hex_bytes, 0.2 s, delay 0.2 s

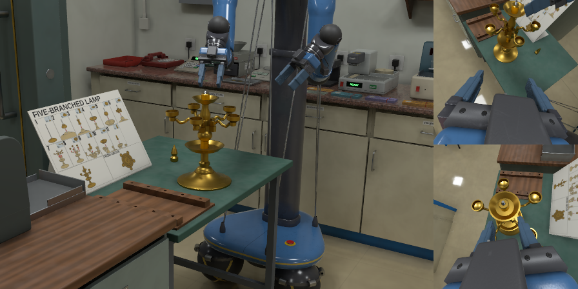R -18 345 1894, -12 76 -64, -98 0 19, 51. L 241 348 1926, -67 71 -24, -33 0 94, 94. Base. Camera 673, 1 28 96, 100 -2 0

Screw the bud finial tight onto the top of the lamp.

6228AE80E8656B373C75A800800800800800800008800800800
